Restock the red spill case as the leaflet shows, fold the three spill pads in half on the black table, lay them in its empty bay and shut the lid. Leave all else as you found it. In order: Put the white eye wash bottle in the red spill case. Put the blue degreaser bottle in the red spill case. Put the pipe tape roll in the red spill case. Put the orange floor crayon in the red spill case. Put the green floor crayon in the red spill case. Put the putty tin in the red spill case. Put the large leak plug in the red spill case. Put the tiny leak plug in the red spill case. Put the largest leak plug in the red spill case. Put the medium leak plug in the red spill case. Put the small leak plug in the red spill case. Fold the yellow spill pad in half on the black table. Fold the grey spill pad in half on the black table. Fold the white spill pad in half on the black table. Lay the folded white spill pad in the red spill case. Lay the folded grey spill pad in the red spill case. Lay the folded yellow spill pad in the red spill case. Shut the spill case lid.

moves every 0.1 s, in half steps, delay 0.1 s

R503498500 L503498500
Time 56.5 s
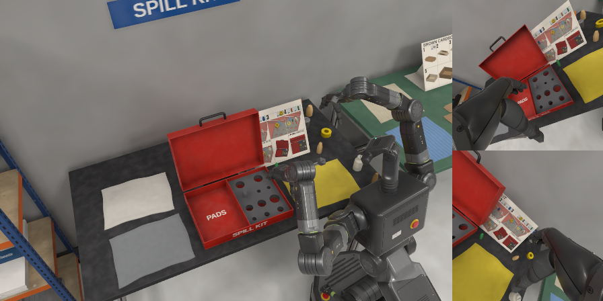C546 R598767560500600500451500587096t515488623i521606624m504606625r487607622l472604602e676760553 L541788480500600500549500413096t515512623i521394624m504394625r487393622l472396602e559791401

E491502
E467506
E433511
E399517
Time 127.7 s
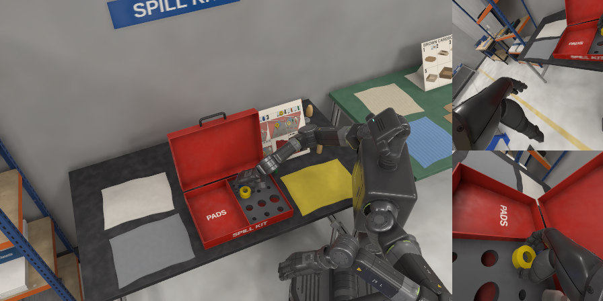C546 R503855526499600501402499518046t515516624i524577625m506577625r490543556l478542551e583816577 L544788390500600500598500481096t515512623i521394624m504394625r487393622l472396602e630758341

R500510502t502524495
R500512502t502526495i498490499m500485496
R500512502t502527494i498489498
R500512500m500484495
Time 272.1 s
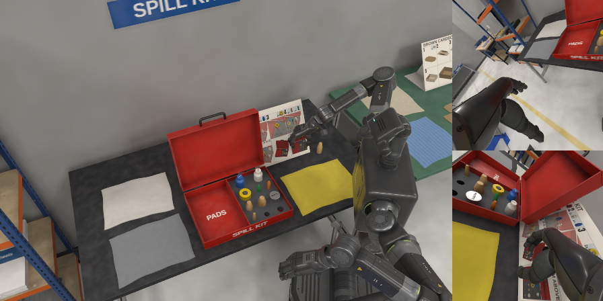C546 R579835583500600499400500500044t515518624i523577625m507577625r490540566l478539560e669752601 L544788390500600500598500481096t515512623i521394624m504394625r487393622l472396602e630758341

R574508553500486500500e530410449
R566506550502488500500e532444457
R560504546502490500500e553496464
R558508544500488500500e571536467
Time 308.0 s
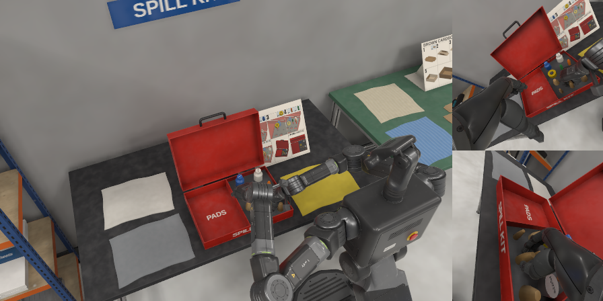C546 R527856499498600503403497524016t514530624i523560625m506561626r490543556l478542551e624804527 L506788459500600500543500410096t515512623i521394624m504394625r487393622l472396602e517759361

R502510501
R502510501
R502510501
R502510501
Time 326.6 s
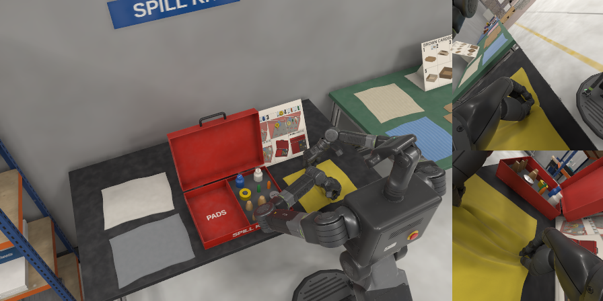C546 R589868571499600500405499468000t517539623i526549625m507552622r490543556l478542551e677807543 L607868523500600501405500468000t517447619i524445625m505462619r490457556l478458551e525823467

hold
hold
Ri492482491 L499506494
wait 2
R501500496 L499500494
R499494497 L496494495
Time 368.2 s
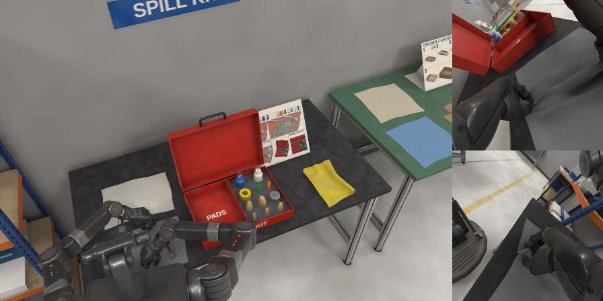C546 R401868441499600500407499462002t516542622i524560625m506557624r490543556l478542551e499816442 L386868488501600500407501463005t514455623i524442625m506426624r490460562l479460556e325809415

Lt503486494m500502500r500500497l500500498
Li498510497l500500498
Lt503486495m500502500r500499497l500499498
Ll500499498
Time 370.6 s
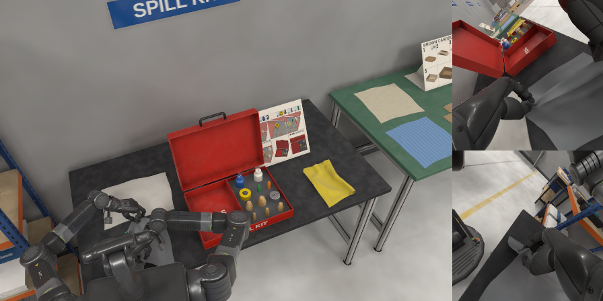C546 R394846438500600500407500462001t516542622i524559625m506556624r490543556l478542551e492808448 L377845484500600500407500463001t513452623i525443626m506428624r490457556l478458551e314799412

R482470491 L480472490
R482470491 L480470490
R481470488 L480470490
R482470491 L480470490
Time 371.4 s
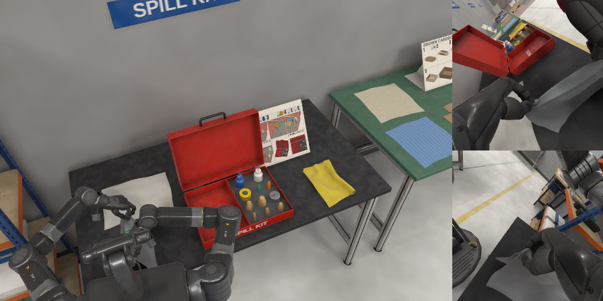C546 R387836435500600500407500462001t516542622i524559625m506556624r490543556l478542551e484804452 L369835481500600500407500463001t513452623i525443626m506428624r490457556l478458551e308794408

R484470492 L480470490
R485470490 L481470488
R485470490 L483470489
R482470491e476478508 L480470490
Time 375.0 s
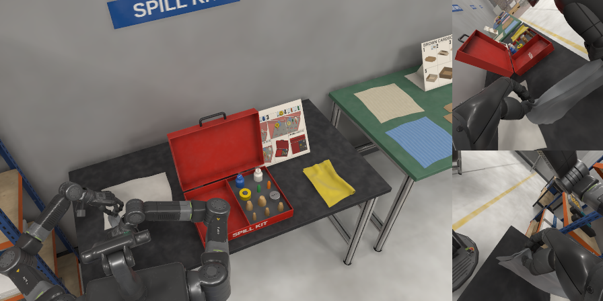C546 R379825432501600499407501462001t516542622i524559625m506556624r490543556l478542551e474797454 L361824477500600500407500463001t513452623i525443626m506428624r490457556l478458551e303789404

R507516498 L504516500
R506520500501500503500 L506520500501500503500
R506526500500500504500 L507528503500500504500
R507532498 L507532503
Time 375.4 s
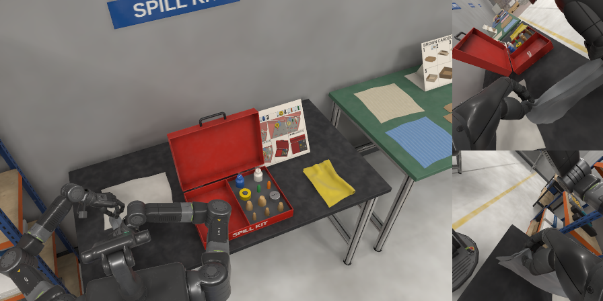C546 R380829432499600500407499462001t516542622i524559625m506556624r490543556l478542551e476799454 L361829478498600500407498463001t513452623i525443626m506428624r490457556l478458551e303791404

R511536500499502504500 L509534504499500504500e505504504
R513534500499502504500 L508534501e506506507
R516532504498500506500 L514532503499500504500
R522528504i499492498 L518530504499500504500
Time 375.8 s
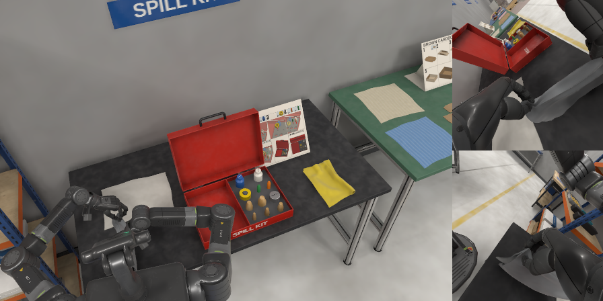C546 R381835433497600499407497463001t516542622i524559625m506556624r490543556l478542551e480804452 L363835478497600499407496463001t513452623i525443626m506428624r490457556l478458551e305793405

R527524508498500506500 L524526509498500506500
R531522508500500506500 L531522509500500506500
R531520509500500506500t501510496m500493497 L532520512500500506500
R531522508498500506500 L533520510
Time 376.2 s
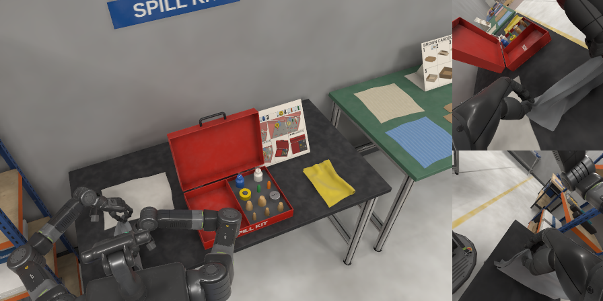C546 R387840435493600498407493463001t516541622i524558625m506556624r490543556l478542551e487808450 L368841481493600497408492463001t513452623i525443626m506428624r490457556l478458551e309794409

R531520509t501511496 L530520511499500504500
R531522509498500506500 L531520509498500506500
R531520509i498492497 L531520509498500506500
R531522508498500506500 L531522509500500506500
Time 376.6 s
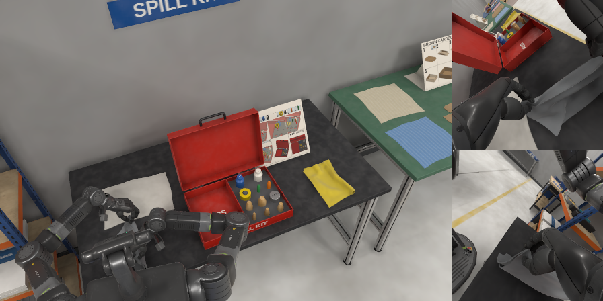C546 R392844437490599497408490463001t516541622i524558625m506556625r490543556l478542551e494811447 L373844482490599496408489463001t513452623i525443626m506428624r490457556l478458551e314796413

R531520508498500506500 L531522509500500506500
R531522509498500506500 L528522511
R529522509499500504500 L528520511499500504500
R529522509499500504500 L528522511498500506500
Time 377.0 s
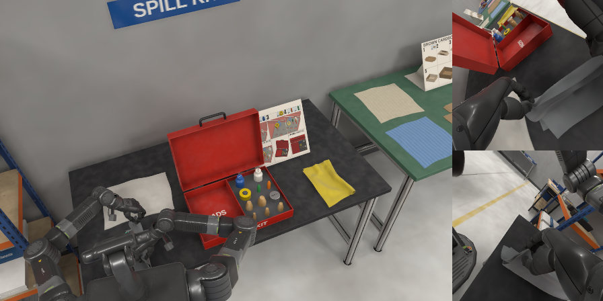C546 R398849439487599495408486463001t515541622i524558625m506556625r490543556l478542551e501813443 L379849485487599495408486463001t513452623i525443626m506428624r490457556l478458551e319797416

R529522509498500506500 L531522509498500506500
R531522509498500506500 L531522509498500506500
R531522509498500506500 L531520509500500506500
R531522509499500504500 L529520509
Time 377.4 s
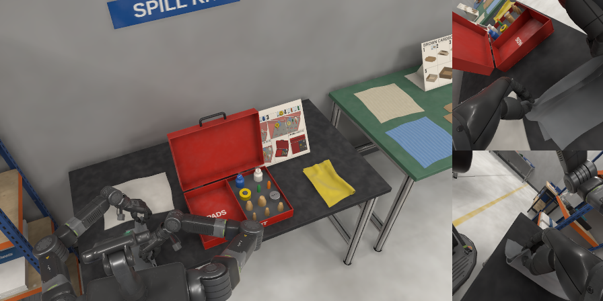C546 R403854441483598494409482463001t515541622i524558625m506556625r490543556l478542551e507815440 L384854487483598493409481463001t513452623i525443626m506428624r490457556l478458551e325798420

R529520509499500504500 L528520511500500504500
R529520509499500504500 L526522510499500504500
R529520509498500506500 L528522511498500506500e540498519
R529522509498500506500 L529522509498500506500
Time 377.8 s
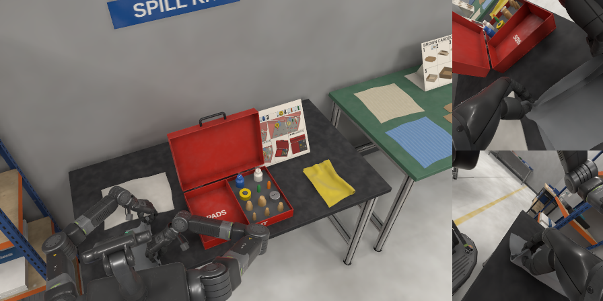C546 R408858443481598493409479464001t515541622i524558625m506556625r490543556l478542551e512816436 L389858489480598492409479463001t513452623i525443626m506428624r490457556l478458551e332800423

R529522509498500506500 L530520511498500506500
R529522509498500506500 L529520509
R529522509 L529522509500500504500
R527522508499500504500 L527522508500500506500
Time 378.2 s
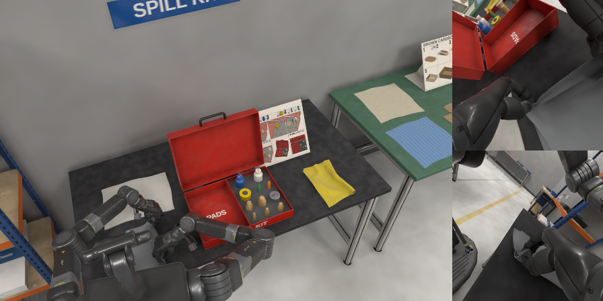C546 R414863446477597491410475464001t515541622i524558625m506556625r490543556l478542551e516817432 L395863492477597491410475464001t513452623i525443626m506428624r490457556l478458551e339800426

R525518507499500504500e517500489 L524520509
R521516506499500504500e514498490 L521514508499500504500
R516512504 L515510506
R511508500499500502500 L510506502
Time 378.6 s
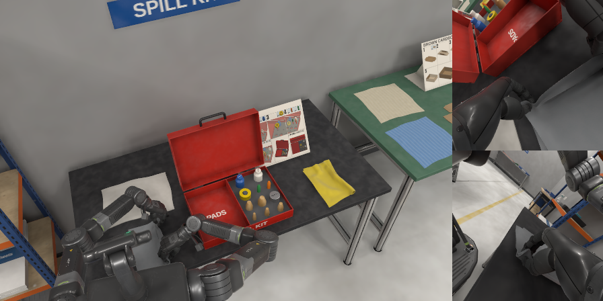C546 R418866447475596490411473464001t515541622i524558625m506556625r490543556l478542551e519817430 L399866493474596490411472464001t513452623i525443626m506428624r490457556l478458551e346801428

hold
R501500498 L500500500
hold
L498498499
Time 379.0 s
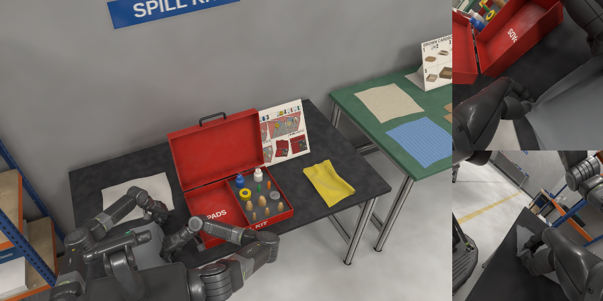C546 R419866448474596490411472464001t515541622i524558625m506556625r490543556l478542551e519817430 L400867493474596490411473464001t513452623i525443626m506428624r490457556l478458551e348801428

hold
Rt501508497i499494498m500494497r500500501l500499501 L499498497499500502500t503490496i497509497r500500501
Rt500497500i500502499m500503499r500499502l501498502 Lt503505500i499499499m500500501r500500503l501501503
Rt500485502i500511500m500513500r500499505l501499505 Lt502521502i499489500r500502508l501502507
Rt500481502i500514501m500516501r500498505l501499505 L496498499t502526502i500485500r500502506l500502505
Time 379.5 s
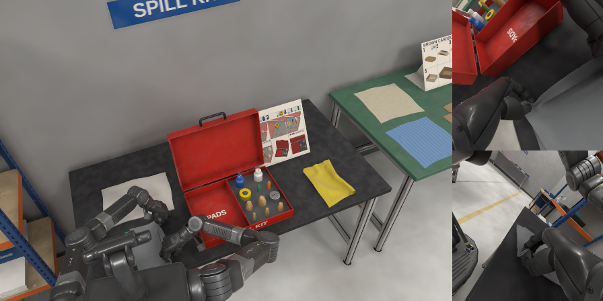C546 R419866447474596490411472464008t515538623i524561624m506560624r490542558l478540553e519817430 L400867493474596489411472464008t514457623i524441625m506428625r490458559l479459554e348801429

Rt500482502i500512501m500514501l500499504 Lt501524501i500486500m500500501r500501503
Rt500491500m500506500r500500502l500500502 Lt500512500i500493500r500500502l500500502
Rt500497500m500501500r500500502l500500502 Lt500504500r500500502
Lr500501503
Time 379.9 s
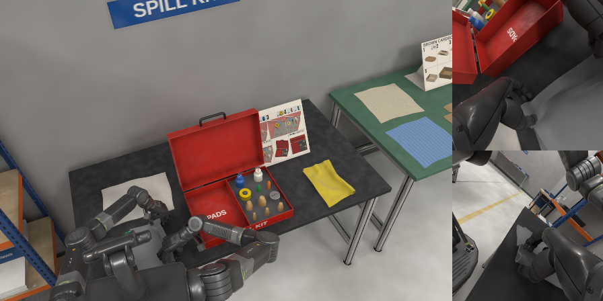C546 R419866447474596490411472464036t515521624i524572625m506573625r490541562l478540557e519817430 L400867493474596489411472464037t515479624i524427626m506428626r490459564l478460558e348801429

Rr500500502 Lt500499500r500500502l500500501
Rr500500502l501500501 Li500501500
Lr500500501
Ll501501501
R501496498r500499501l500499501 L501498498
R504496501 L504496500
R507496503 L508496501
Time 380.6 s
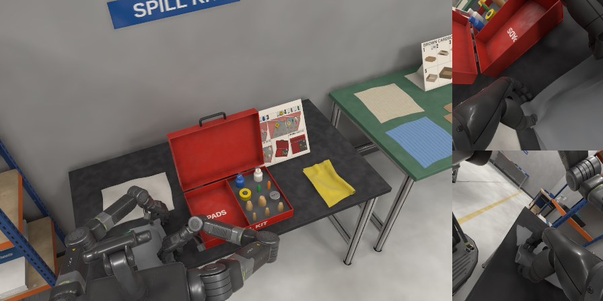C546 R419866448474596490411472464036t515521624i524573625m506572625r490541566l478539559e520817430 L400867494474596489411472464035t515479625i524428626m506428626r490460566l479461560e348801429

R511496504 L514494503
R518496504 L518494504
R523494507 L523494507
R525494507 L523494507
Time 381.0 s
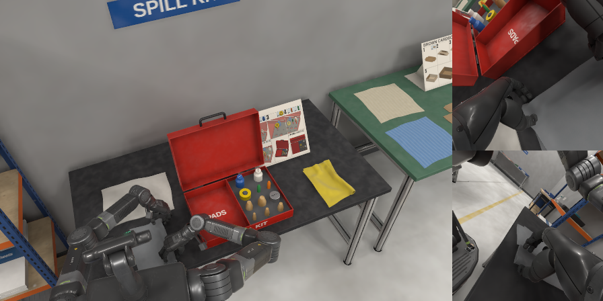C546 R422866449474596490411472464036t515521624i524573625m506572625r490540566l478539560e522816429 L403866495474596489411472464035t515479625i524428626m506428626r490460566l479461560e352800430

R524494509 L525492507
R522492508 L523490507
R519488507501500498500 L521488508501500498500
R513484505501500496500 L515484506503500497500
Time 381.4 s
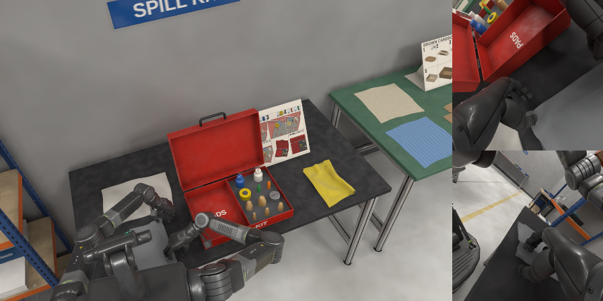C546 R427864451474596490411473464036t515521624i524573625m506572625r490540566l478539560e524815428 L408865497474596489411472464035t515479625i524428626m506428626r490460566l479461560e358799431

R507478503503500493500 L510476502505500493500
R503474499504500489500 L503472499505500491500
R501470498504500489500 L499468497504500489500
R499468497504500489500 L499468497504500489500
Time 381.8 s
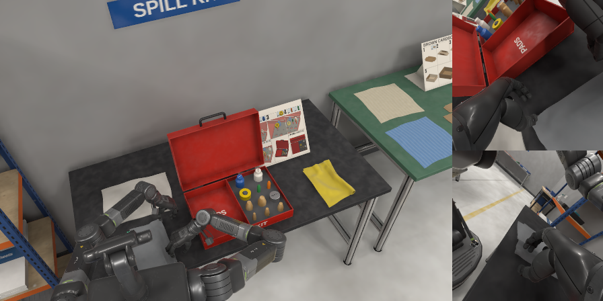C546 R428861452479597492409478464036t515521624i524573625m506572625r490540566l478539560e525812429 L410861497478597492410476463035t515479625i524428626m506428626r490460566l479461560e355799431

R500468500504500491500 L498468499504500489500
R499468497504498489500 L501468498504502489500
R501468498504500489500 L500468500504500489500e478490500
R499470497504500491500 L501470498504500491500
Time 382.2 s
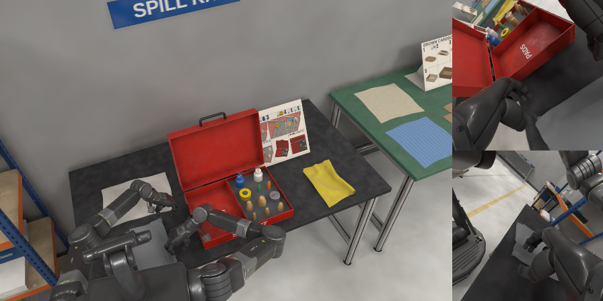C546 R429854452487599495408486463036t515521624i524573625m506572625r490540566l478539560e524808432 L410855498486599495408485463035t515479625i524428626m506428626r490460566l479461560e350798430

R499476497503500493500 L497476497503500493500
R499480497502498494500 L500480496501500492500
R499484497502500494500 L499484497500500494500
R499488497501500496500 L498490499501500496500
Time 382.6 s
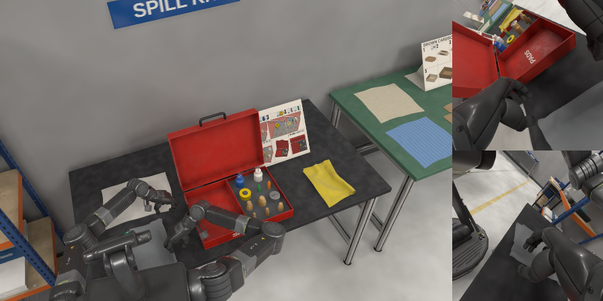C546 R429851452491600496408490462036t515521624i524573625m506572625r490540566l478539560e524806433 L410851498490599496408490463035t515479625i524428626m506428626r490460566l479461560e347797430

L499494497
hold
hold
hold
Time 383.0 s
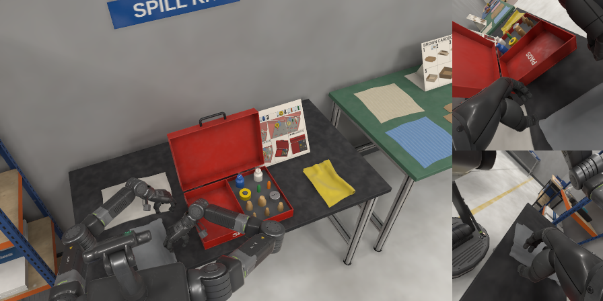C546 R429850452492600497408491462036t515521624i524573625m506572625r490540566l478539560e524806433 L410850498491600497408491463035t515479625i524428626m506428626r490460566l479461560e347797430

hold
R496498499
R494498498 L496498499
hold
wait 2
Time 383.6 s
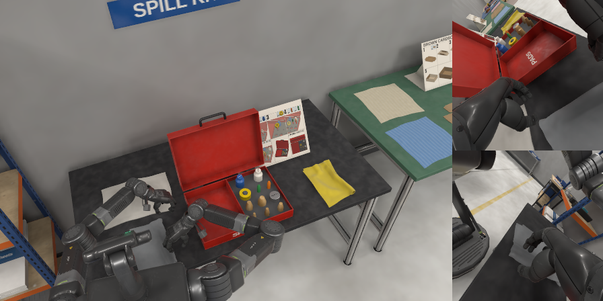C546 R429850452492600497408491462036t515521624i524573625m506572625r490540566l478539560e523806434 L410850498491600497408491463035t515479625i524428626m506428626r490460566l479461560e347797430

R491500495 L492498493
R484502492501498498500 L483500487501498498500
R475504488e481500516 L473504481
R466504487501498496500 L464506478501498496500
R457508484501498496500 L457508471502498494500
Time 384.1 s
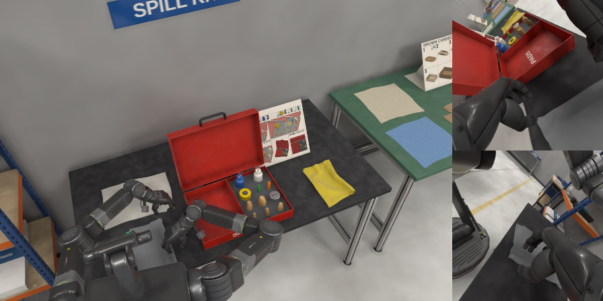C546 R426851451493600497408492462036t515521624i524573625m506572625r490540566l478539560e520806436 L407851496492600497408491462035t515479625i524428626m506428626r490460566l479461560e341799427

R449510481502496494500 L451508466502496494500
R446512478502496494500 L448510463500496494500
R446510480502496494500 L447510465502496494500
R446510480503496497500 L447510465502496494500e441508465
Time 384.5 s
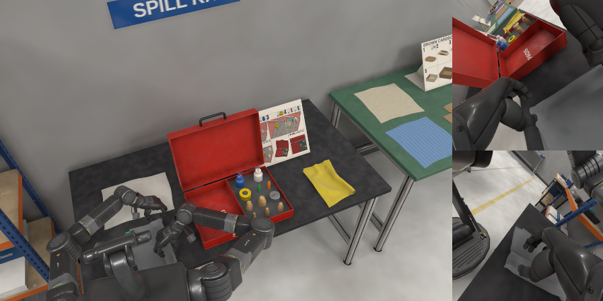C546 R415854447497600498409496459036t515521624i524573625m506572625r490540566l478539560e512809440 L397853489496600499409496460035t515479625i524428626m506428626r490460566l479461560e329802421

R446512480503496497500 L447512465501496496500
R448514478504496495500 L447512465500496496500
R452518480502496494500 L451516465500496494500
R460526483 L456524470
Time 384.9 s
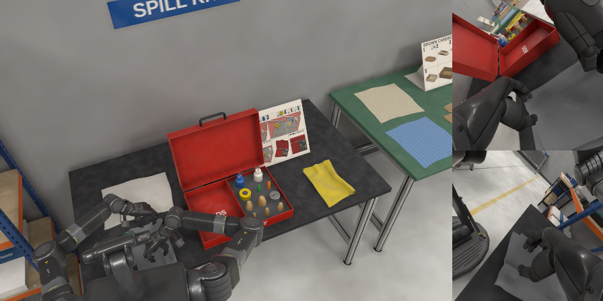C546 R407856443500600500410500457036t515521624i524573625m506572625r490540566l478539560e502812444 L388856483499600499410499457035t515479625i524428626m506428626r490460566l479461560e318804413

R465534485 L461534473501498498500
R473538488 L471538481
R478532490 L478534483
R486524492 L485526490
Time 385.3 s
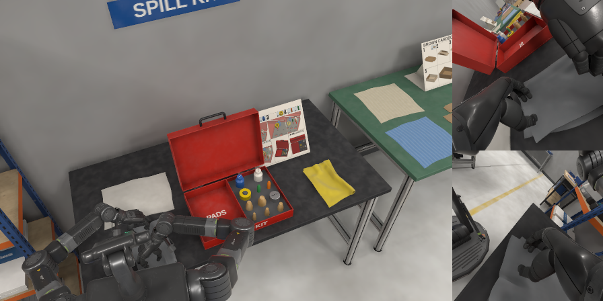C546 R400863441501600500410500456036t515521624i524573625m506572625r490540566l478539560e496816444 L381862479500600500410500456035t515479625i524428626m506428626r490460566l479461560e314808407

R489518494 L488520491
L496510494
hold
R501498498
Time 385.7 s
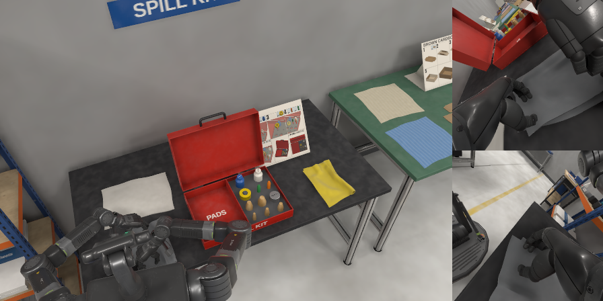C546 R398866440501600500410500456036t515521624i524573625m506572625r490540566l478539560e495817443 L379866477500600500410500456035t515479625i524428626m506428626r490460566l479461560e313809406

L501498498
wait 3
R503498499 L502498501
R504498500
hold
hold
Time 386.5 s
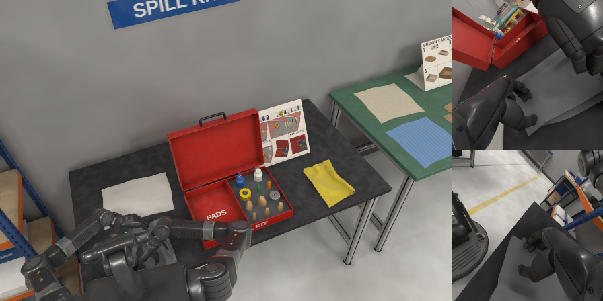C546 R398866440500600500410500456036t515521624i524573625m506572625r490540566l478539560e495817443 L379866478500600500410500456035t515479625i524428626m506428626r490460566l479461560e313809406

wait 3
R501500498
R501502498 L501500498
hold
R501502498 L501502498
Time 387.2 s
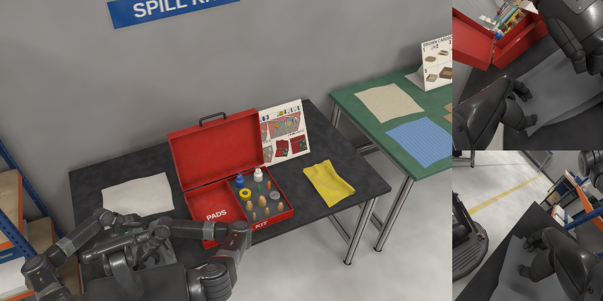C546 R398867440500600500410500456036t515521624i524573625m506572625r490540566l478539560e495817443 L379866478500600500410500456035t515479625i524428626m506428626r490460566l479461560e313809406

R501502498
R501502498
R500502500 L503500499
R497502501500502500500 L502500501500502500500
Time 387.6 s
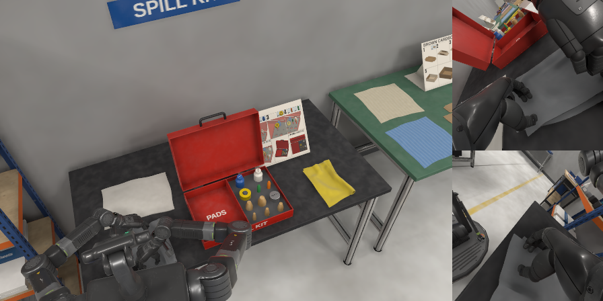C546 R398867440500600500410500456036t515521624i524572625m506572625r490540566l478539560e495817443 L380867478500600500410500456035t515479625i524428626m506428626r490460566l479461560e313809406

R497502503500504500500 L503502503500504500500
R496502505500506500500 L502500507500506500500
R496500505500506500500 L502500507
R494500504502506501500 L501500509502504501500
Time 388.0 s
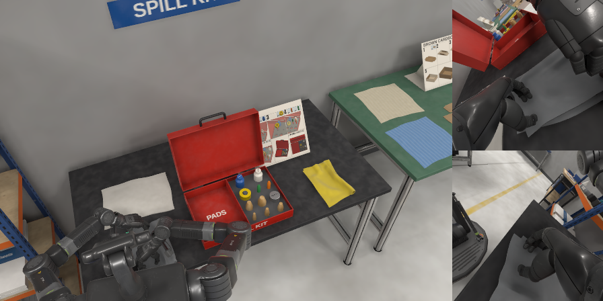C546 R397867441500600499409500459036t515521624i524572625m506572625r490540566l478539560e494818443 L380867479500600500409500459035t515479625i524428626m506428626r490460566l479461560e315809407

R494500504502506501500m500501500 L502500507500504500500
R494500504t499500500 L502500507500506500500
R493500506500504500500 L502500507500506500500
R493500506500506500500 L502500507502506501500
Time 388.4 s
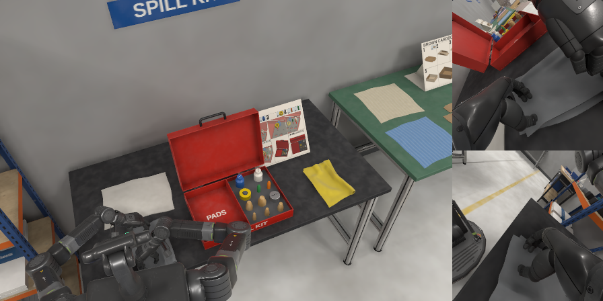C546 R396867442500600500408500461036t515521624i524572625m506572625r490540566l478539560e494818443 L380868480500600500408500462035t516479625i524428626m506428626r490460566l479461560e317810409

R493500506500506500500 L502500507500506500500
R494500504500506500500 L502500507500504500500
R494500504500506500500 L502498507500504500500m500499500
R494500504502506501500 L502500507502506501500t498500500
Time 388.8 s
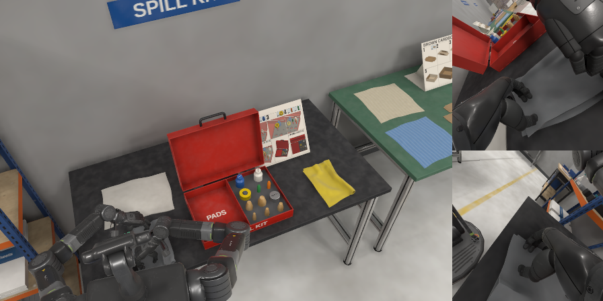C546 R395867443500600499406500465036t515521624i524572625m506572625r490540566l478539560e493818443 L380868482500600500406500465035t516479625i524428626m506428625r490460566l479461560e318810410

R494500504502506501500 L502500507
R494500504i500502500m500501501 L503500508500506500500
R496500505500504500500 L502498507m500499500
R497500503500504500500 L502498505500504500500i500499500
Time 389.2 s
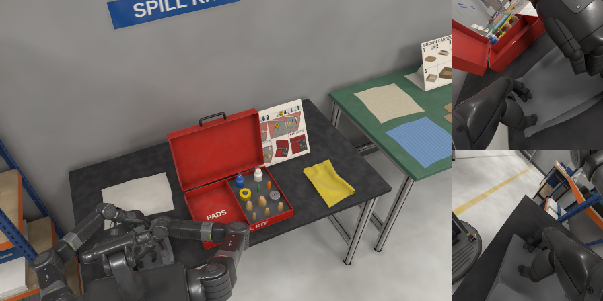C546 R394867444499600500405499468036t515521624i524572625m507573626r490540566l478539560e492818443 L381868484500600500405500468035t515479625i524428626m506428625r490460566l479461560e320810412

hold
Rm499500500 Lm500499500
Ri500501501 Lt499500499
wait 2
Lt499500500
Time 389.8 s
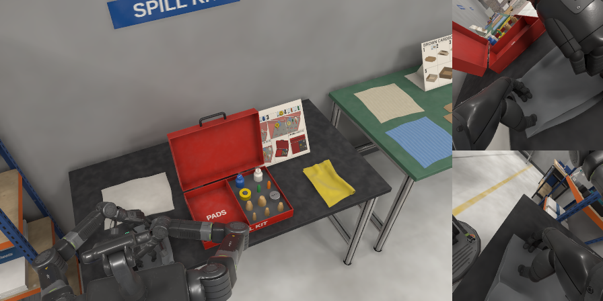C546 R394867445499600500405499469036t515521624i524572626m506572625r490540566l478539560e492819443 L381868484500600500405500469036t514479624i524427626m506428625r490460566l479461560e321810412

Rm500501500
R501498498t500495500i500507500m500507500 L498494499t499507501i500494500m500492501
R501492498t500489500i500515499m500514500 L498488499t500515500i500488500m500484500
R499480497t500484500i500523499m501521500 L498476499t500523500i500484500m500477500
R496470499t500483500i500526498m501523499 L496466499t501519499i500485499m500484499
R490462498i500512499m500511499 L490458503t501509500i500490500m500493500
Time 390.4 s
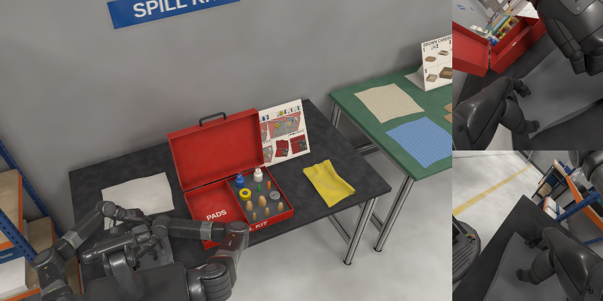C546 R393865445500600500405500469072t515506625i524594625m506592625r490540566l478539560e492817444 L380864484500600500405500469074t514499624i524412626m506407625r490460566l479461560e319808412

R485458501i500501500m500501500 L481458506t501501500i500495500
R473462503500498500500i500494501 L468464511500498500500m500501500
R461472507 L454476515m500501500
R450482509 L445484520500498500500
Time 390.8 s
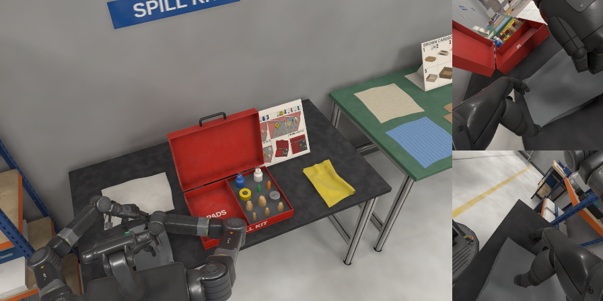C546 R389858445500600500405500469079t514500624i524594625m506594625r490540566l478539560e487815446 L374858486500600500405500468078t515500624i524407626m506406625r490460566l479461560e317805412

R445486509501498498500 L443486521
R448488508 L443486521500498500500
R448488508 L443486521
R447486510502498501500 L443486521500498500500
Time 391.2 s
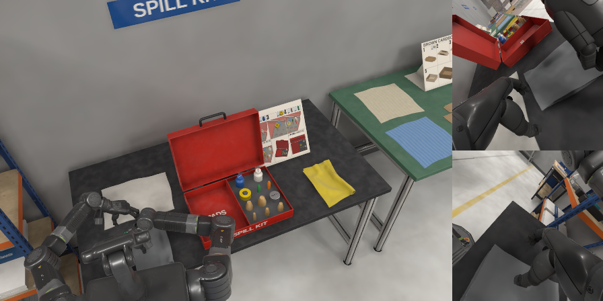C546 R378856447501600500405501468079t514500624i524594625m506594625r490540566l478539560e476814448 L363856490500600500406500467078t515500624i524407626m506407625r490460566l479461560e316803412

R447486510 L445486520500498500500
R452486510 L448486519
R459490508500498500500 L457488518e505482508
R467492507 L466490515502498501500
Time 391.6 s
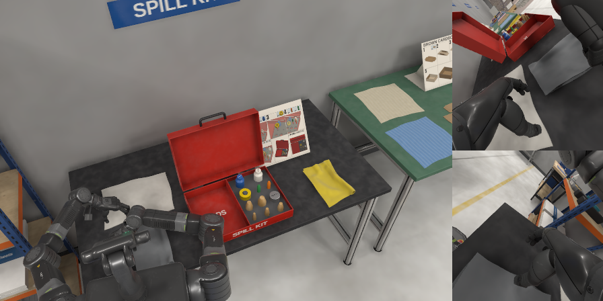C546 R367854449501600500406501466079t514500624i524594625m506594625r490540566l478539560e466812448 L352853495501600500406501466078t515500624i524407626m506407625r490460566l479461560e317801413

R477492504 L475492510
R487494501 L485494505
R494494500 L493496502499500502500
hold
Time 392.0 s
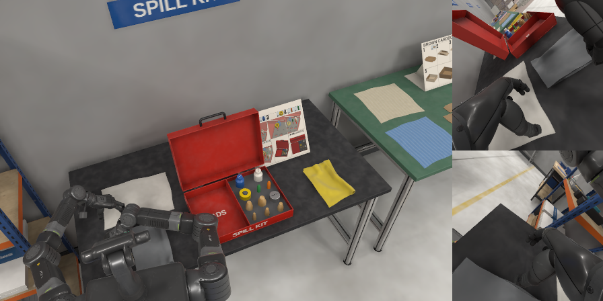C546 R364853450501600500406501466079t514500624i524594625m506594625r490540566l478539560e462811448 L349853496501600501406501466078t515500624i524407626m506407625r490460566l479461560e317800414

hold
hold
hold
B506498499
B516496499
